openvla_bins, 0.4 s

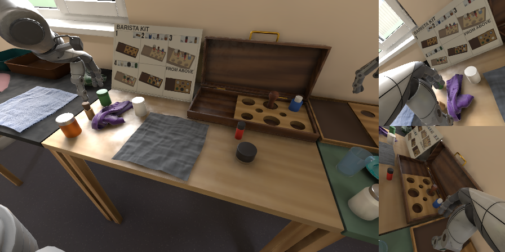R 491 -87 454, 0 75 66, -44 -59 67, 52, tips 13 16 134, 26 84 135, 7 85 136, -11 43 71. L -300 -114 527, 0 74 67, 4 67 -74, 69, tips 12 -8 134, 26 -93 136, 7 -94 135, -11 -43 71. Base. Head 17 41. Camera 431, 0 -75 -66

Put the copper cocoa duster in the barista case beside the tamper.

128 128 128 128 128 128 128 128 128 128 128 128 128 128 128 128 128 128 128 61 138 120 127 117 118 178 128 128 128 128 127 128 128 127 128 128 128 128 128 128 128 128 128
